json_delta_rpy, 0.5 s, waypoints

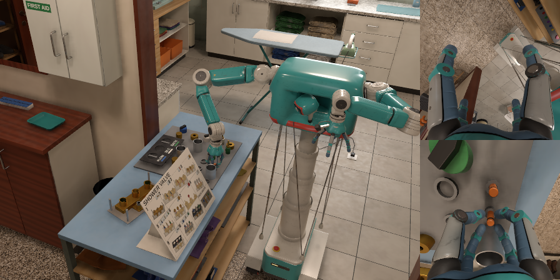R 301 -421 48, 1 -1 -100, 64 77 0, 26, tips 0 -20 123, 19 0 123, 0 19 123, -19 0 123. L 396 140 391, 0 0 -100, 0 -100 0, 126, tips 0 73 123, 73 0 123, 0 -73 123, -73 0 123. Base. Camera 1909 221 1348, -77 -32 -55, -40 92 2

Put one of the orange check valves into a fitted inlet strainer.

{"right": {"position": {"x": 0.1, "y": 0.1, "z": 0.0}, "rotation": {"roll": 0.0, "pitch": 0.0, "yaw": 0.1}, "grip": 0.12, "thumb": {"thumb_x": 0.0, "thumb_y": 5.0, "thumb_z": 0.0}, "index": {"index_x": -5.5, "index_y": 0.0, "index_z": 0.1}, "middle": {"middle_x": 0.0, "middle_y": -5.0, "middle_z": 0.0}, "ring": {"ring_x": 6.7, "ring_y": 0.0, "ring_z": 0.1}}, "left": {"position": {"x": 0.1, "y": 0.0, "z": 0.0}, "rotation": {"roll": -0.1, "pitch": 0.0, "yaw": 0.0}}, "base": {"forward": -0.8, "left": 0.0, "turn_left": -0.1}}
